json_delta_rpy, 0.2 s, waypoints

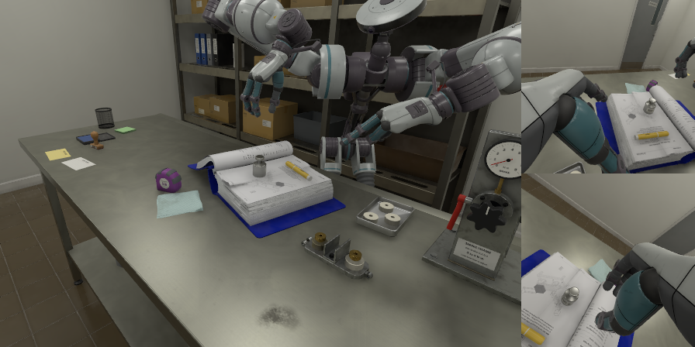R 512 -458 266, -7 -5 -100, 62 -79 0, 41, tips 21 27 154, 30 89 155, 5 88 155. L 687 -194 226, -52 -43 -73, -59 80 -5, 84, tips 22 14 152, 30 -130 154, 8 -50 80. Camera 1464 -463 477, -91 0 -41, -1 100 1

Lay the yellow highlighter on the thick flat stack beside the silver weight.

{"done": true}
